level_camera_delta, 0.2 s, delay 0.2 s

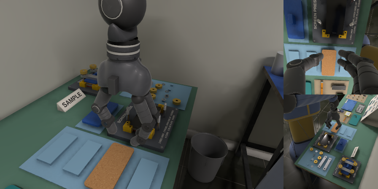R -28 286 328, 1 100 0, 93 0 -36, 43, tips 0 -33 176, 15 32 178, -15 32 178. Camera 1157, 2 50 87, 100 -4 0

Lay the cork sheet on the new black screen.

R479523453500500501501t500500500i500500500m500500500
